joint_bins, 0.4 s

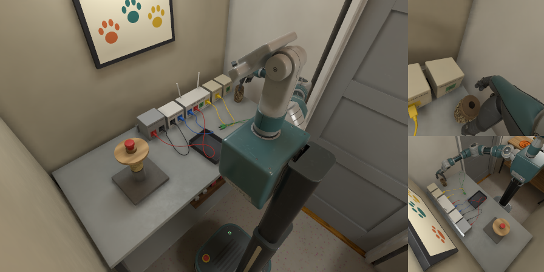R joints 47 69 -51 63 52 -53 64, 575 -621 124, 17 11 -98, 50 -87 -1, 90, tips 15 -6 124, 24 99 125, 7 100 125, -10 40 66, -21 39 59. Torso joints 767. Base. Camera -142 439 961, 48 -49 -73, -70 -71 2

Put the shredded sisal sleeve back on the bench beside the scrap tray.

124 123 127 121 126 135 128 238 128 128 128 128 128 128 128 128 128 128 128 128 128 128 128 128 128 128 128
